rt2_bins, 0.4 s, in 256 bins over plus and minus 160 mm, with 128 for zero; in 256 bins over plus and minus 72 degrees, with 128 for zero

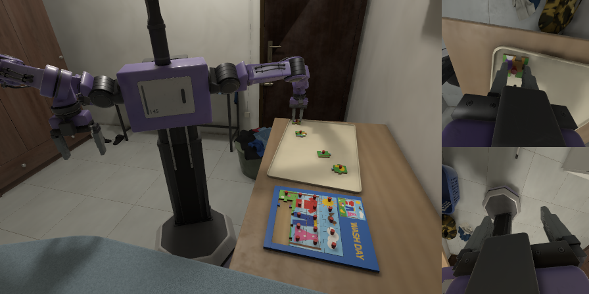R 381 -248 295, 0 0 -100, 0 -100 0, 94. L -200 697 35, 0 0 -100, 48 87 0, 30. Base. Camera 1068 89 649, -86 9 -50, 15 99 -7

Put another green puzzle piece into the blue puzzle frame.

0 128 128 128 128 128 128 0 128 128 125 128 128 128 174 128 128 128
